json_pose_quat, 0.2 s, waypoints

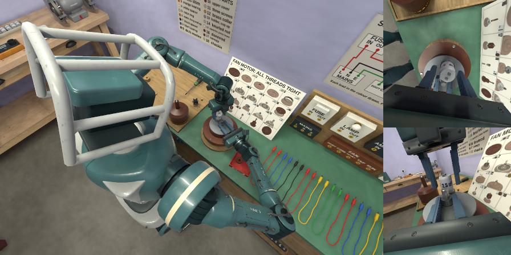R 449 -52 131, 28 96 -7, 96 -28 0, 25. L 466 -12 163, 0 0 -100, 93 -38 0, 50. Base. Camera -10 -288 928, 36 37 -85, 67 -74 -3
{"right": {"position": [0.449, -0.052, 0.131], "rotation": [0.410, -0.586, -0.438, -0.545], "gripper": 0.025}, "left": {"position": [0.466, -0.012, 0.163], "rotation": [0.001, -0.830, -0.558, -0.001], "gripper": 0.050}, "base": [0.000, 0.000, 0.000]}

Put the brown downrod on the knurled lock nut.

{"right": {"gripper": 0.015}, "left": {"position": [0.466, -0.012, 0.197], "rotation": [-0.001, -0.832, -0.554, 0.002]}, "base": [-0.001, 0.000, 0.000]}
